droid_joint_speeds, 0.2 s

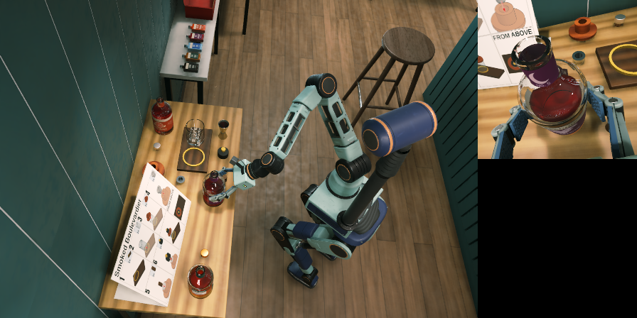R joints 15 46 91 125 76 -53 88, 395 434 942, 54 49 -68, 68 -73 1, 87. Torso joints 225. Base. Camera -99 1011 2330, 31 -45 -84, -75 -65 7

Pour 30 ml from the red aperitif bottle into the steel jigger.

[-0.01, 0.01, -0.02, 0.00, -0.02, 0.00, 0.01, 0.44, 0.000, 0.000, 0.000, 0.00]
